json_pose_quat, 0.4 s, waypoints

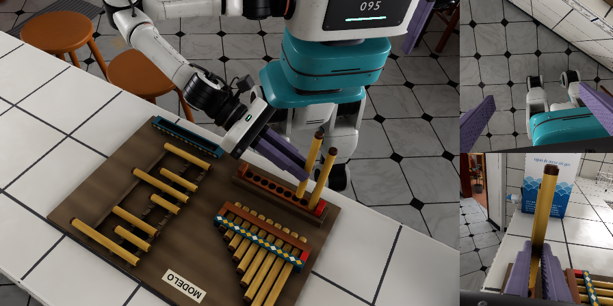R 473 -224 1058, 61 71 -35, 76 -65 0, 14. L 289 97 1200, 0 0 -100, 0 -100 0, 128. Base. Camera 894 -470 1668, -62 14 -77, 17 98 4
{"right": {"position": [0.473, -0.224, 1.058], "rotation": [0.238, -0.745, -0.343, -0.520], "gripper": 0.014}, "left": {"position": [0.289, 0.097, 1.200], "rotation": [0.001, 1.000, 0.001, 0.000], "gripper": 0.128}, "base": [0.000, 0.000, 0.000]}

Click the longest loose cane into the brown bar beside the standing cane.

{"right": {"position": [0.479, -0.212, 1.046], "rotation": [0.237, -0.745, -0.344, -0.520], "gripper": 0.000}, "left": {"position": [0.289, 0.098, 1.200]}, "base": [0.001, 0.000, 0.001]}
